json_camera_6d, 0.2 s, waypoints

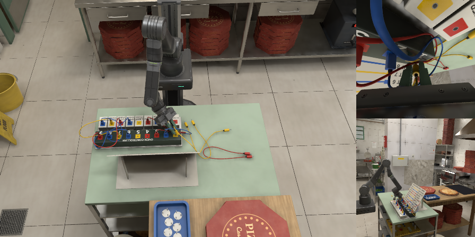R -18 67 1736, 53 80 27, 69 -59 42, 13. Base. Camera 1536, -1 -58 -81
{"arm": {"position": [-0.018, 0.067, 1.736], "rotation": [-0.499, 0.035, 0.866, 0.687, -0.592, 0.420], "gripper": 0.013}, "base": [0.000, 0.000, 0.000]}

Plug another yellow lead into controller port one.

{"arm": {"position": [-0.016, 0.071, 1.738], "rotation": [-0.503, 0.027, 0.864, 0.686, -0.595, 0.418], "gripper": 0.000}, "base": [0.000, 0.000, 0.000]}
